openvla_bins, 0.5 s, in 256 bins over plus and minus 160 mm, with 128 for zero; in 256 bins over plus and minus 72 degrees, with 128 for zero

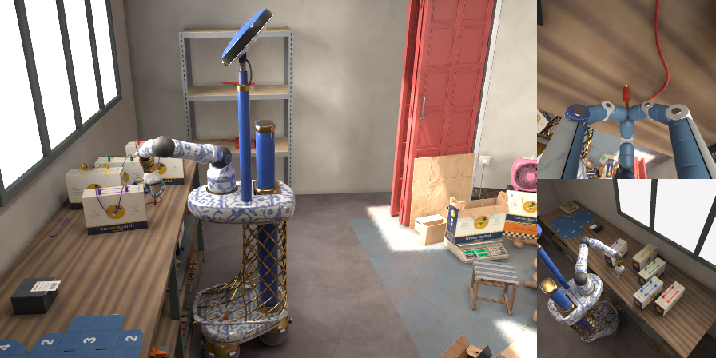R -579 93 2488, 14 90 42, -8 -42 91, 1, tips 0 -7 134, 8 6 134, -7 5 131. Base. Camera 1039, -1 -93 -36

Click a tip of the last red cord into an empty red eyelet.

107 132 114 128 128 128 0 128 128 128 128 128 128 128 128 128 128 128 128
